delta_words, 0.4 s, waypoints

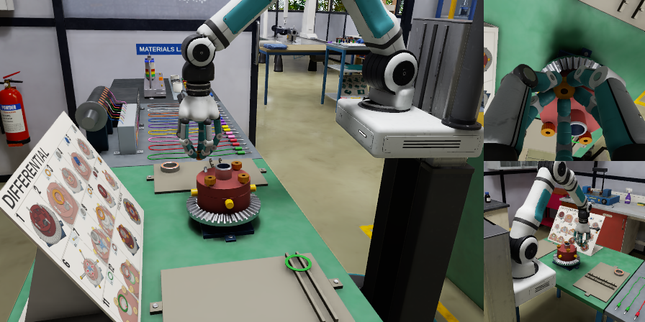R -102 355 948, 0 100 0, 93 1 -36, 23, tips 0 -19 146, 17 -6 146, 11 16 146, -12 16 146, -19 -6 146. Base. Camera 513, 1 37 93, 100 -2 0

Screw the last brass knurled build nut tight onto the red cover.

R right 18 up 4 near 35 ccw 31 close 15t500505497i492503496m496494496r505494496l508502496 B500500500
